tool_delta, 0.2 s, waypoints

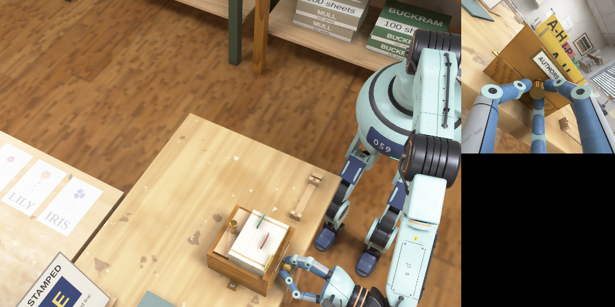R 134 1093 464, -88 1 47, 45 -32 83, 17, tips 0 -19 146, 15 9 146, -11 7 146. Base. Camera 1143, 0 81 58, 100 0 0

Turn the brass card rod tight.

R500500500500500554483t500516493i481489489m518488488 B500500500
